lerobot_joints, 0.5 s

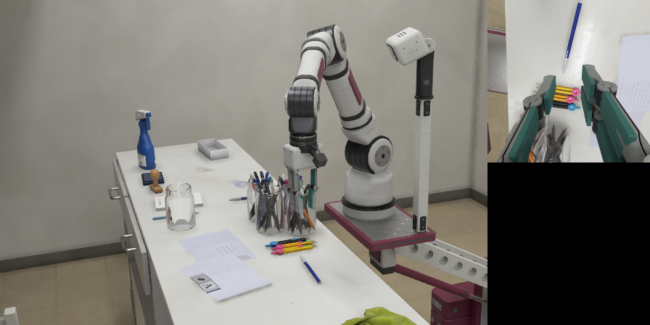R joints -19 24 39 91 -16 71 140, 643 370 170, 0 -2 -100, 98 18 0, 30. Torso joints 376. Camera 1151 1738 727, -24 -92 -30, -96 27 -5
{"j1.pos": -18.7, "j2.pos": 24.3, "j3.pos": 38.5, "j4.pos": 90.8, "j5.pos": -16.2, "j6.pos": 71.1, "j7.pos": 139.7, "grip.pos": 25, "t1.pos": 376.4}

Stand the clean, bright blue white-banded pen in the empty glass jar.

{"j1.pos": -30.8, "j2.pos": 34.9, "j3.pos": 32.2, "j4.pos": 84.8, "j5.pos": -20.0, "j6.pos": 66.6, "j7.pos": 158.5, "grip.pos": 25, "t1.pos": 376.4}
